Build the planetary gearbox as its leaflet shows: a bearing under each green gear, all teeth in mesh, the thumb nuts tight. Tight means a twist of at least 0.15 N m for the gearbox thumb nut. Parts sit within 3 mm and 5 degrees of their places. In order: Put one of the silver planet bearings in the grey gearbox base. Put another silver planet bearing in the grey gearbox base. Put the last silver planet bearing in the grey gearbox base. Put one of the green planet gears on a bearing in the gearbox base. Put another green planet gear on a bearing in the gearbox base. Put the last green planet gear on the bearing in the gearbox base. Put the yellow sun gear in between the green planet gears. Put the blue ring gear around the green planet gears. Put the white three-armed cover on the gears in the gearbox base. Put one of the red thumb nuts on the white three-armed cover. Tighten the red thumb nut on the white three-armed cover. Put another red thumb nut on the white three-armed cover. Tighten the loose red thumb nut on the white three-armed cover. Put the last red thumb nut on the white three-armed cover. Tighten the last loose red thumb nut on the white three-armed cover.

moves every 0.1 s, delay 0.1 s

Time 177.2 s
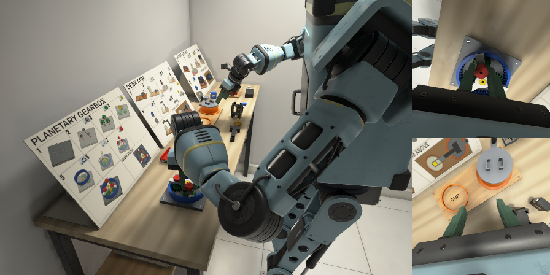C530 R514615546459587528557500582060e605557562 L484632401500600501400500508025e519588332

L499500501501549500500
L499500500501555500500
L499500500501557500500
L499500500501558500500
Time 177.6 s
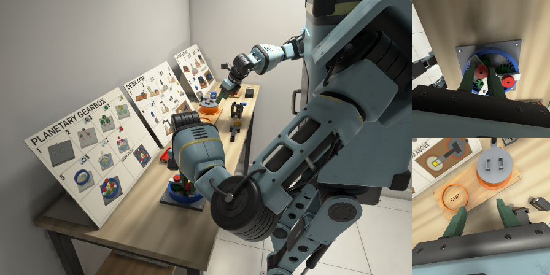C530 R514615546459587528557500582060e605557562 L484632401500600500424500565025e515583330

L499499501501557500500
L499499501501557500500
L499499501502556500500
L499499500502556500500
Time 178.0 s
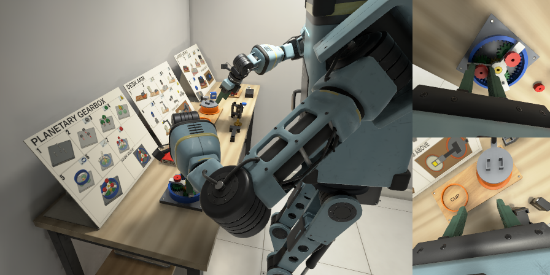C530 R513615546459587528557500582060e605557562 L484632401500600499498501600025e510577329

L499499500502557500500
L499499500501557500500
L499499501501556500500
L499499501501556500500
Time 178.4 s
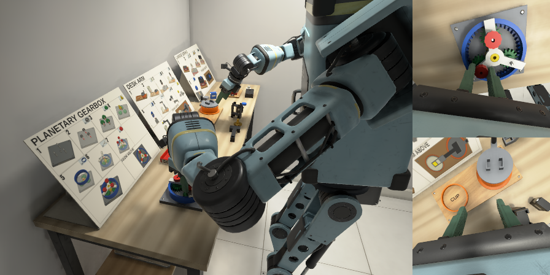C530 R513615546459587528557500582060e605557562 L484632401500600500573500569025e507572327

L499499500501556500500
L499499500501556499500
L499499500501557499500
L499499500501556500500
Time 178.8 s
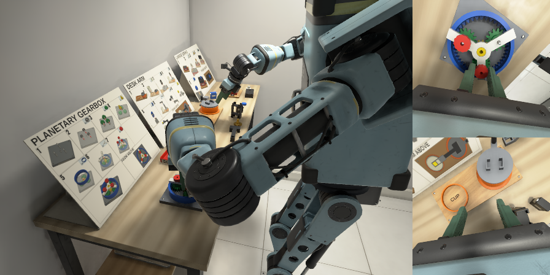C530 R513615546459587528557500582060e605557562 L484632401500600500600500493025e505567327

L499499500501556500500e493486500
L499499501501556500500
L499499501501556500500
L499499501501556500500
